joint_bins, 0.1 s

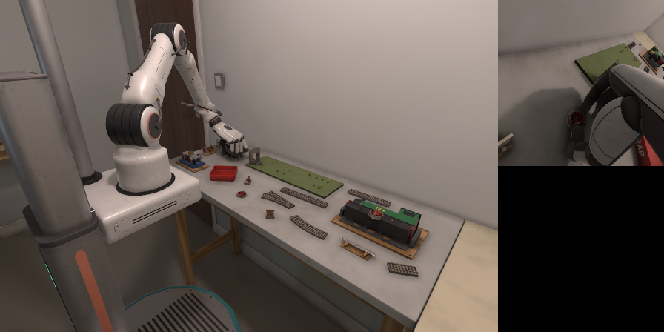R joints -34 46 94 -64 68 114, 609 199 853, 1 -1 -100, 37 -93 2, 15, tips 24 39 154, 25 91 156, 9 62 104, -14 57 92, -30 56 83. Torso joints 595. Camera -232 -722 1376, 65 63 -42, 69 -72 -2

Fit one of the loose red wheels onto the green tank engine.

128 128 128 128 128 128 1 127 129 128 128 128 128 128 128 127 128 128 127 128 128 128 128
